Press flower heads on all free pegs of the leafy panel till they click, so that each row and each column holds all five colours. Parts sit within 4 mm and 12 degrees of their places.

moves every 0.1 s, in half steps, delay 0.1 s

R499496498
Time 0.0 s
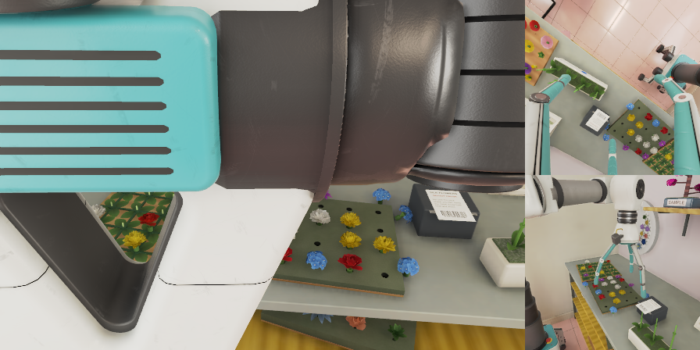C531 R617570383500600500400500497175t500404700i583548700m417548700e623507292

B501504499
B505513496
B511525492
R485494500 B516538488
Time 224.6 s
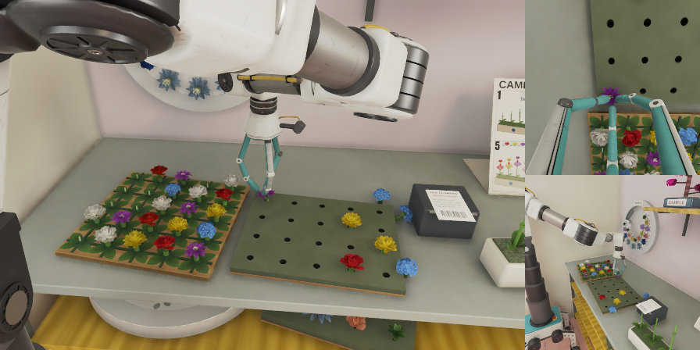C531 R503637463500600500434500425014t500486700i511507699m488506699e540542381

R509498497
R509498497
R505498497
hold
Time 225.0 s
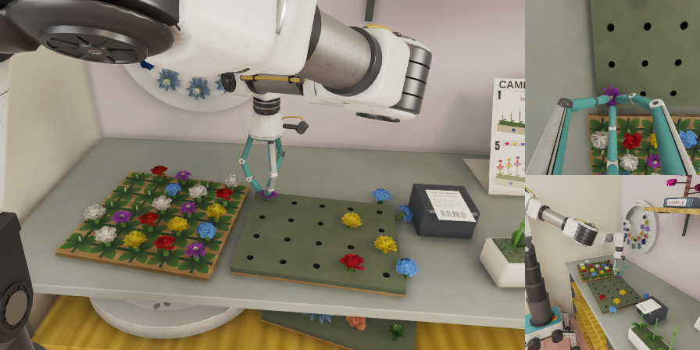C531 R505637462500600500433500425014t500486700i511507699m488506699e540542381

R498498498i501500500
hold
hold
hold
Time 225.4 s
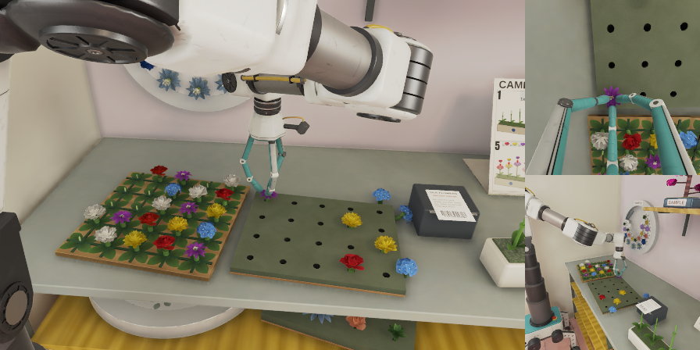C531 R505637462500600500433500425014t500486700i512507699m488506699e540542381

R498496498
R498492498
R498484498
R498474500t500497500i502501500m497502500
R496458499t500492500i507504500m493504500
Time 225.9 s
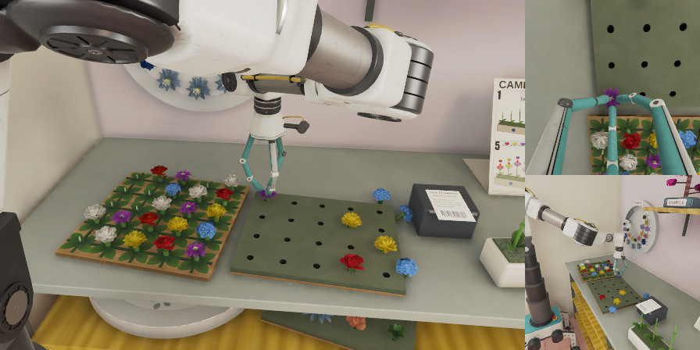C531 R505637462500600500433500425014t500486700i512507699m488506699e541541381

R496446497t500487500i512507500m488507500
R498446498t500484500i515508500m486508500
R498454498t500488500i512507500m489507500
R498470498
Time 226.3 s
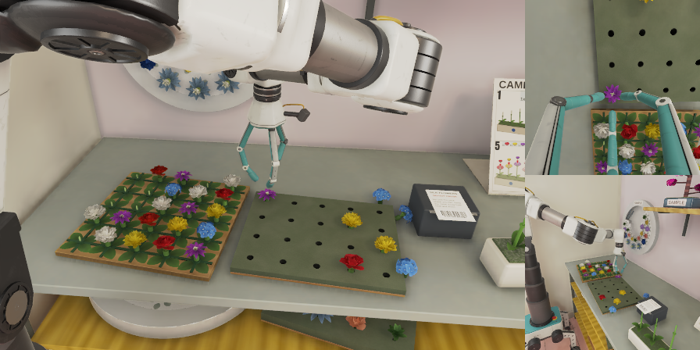C531 R504629462500600500433500425042t500472700i523514699m477513700e543538380

R498482498
R498492498
hold
hold
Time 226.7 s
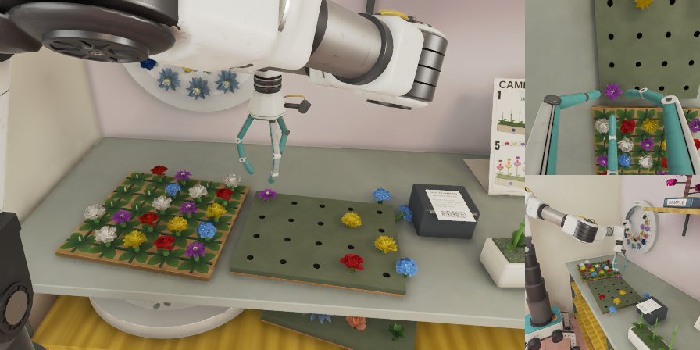C531 R505625462500600500433500425056t500466700i530517699m471517700e543537380

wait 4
R496508497
R496518497
R499528496
R498532498
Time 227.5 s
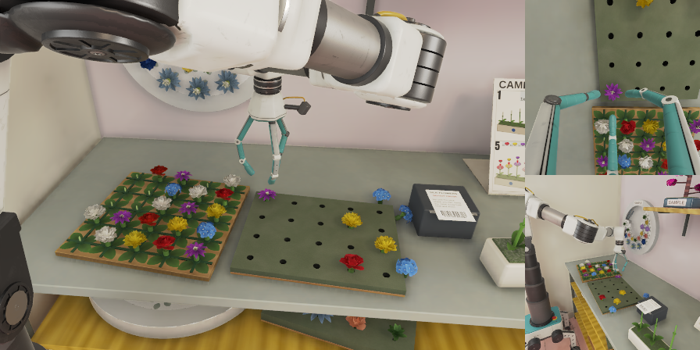C531 R504627462500600500433499425056t500466700i530518699m471517700e543537380

R498536498
R498540498
R498540498
R498540498
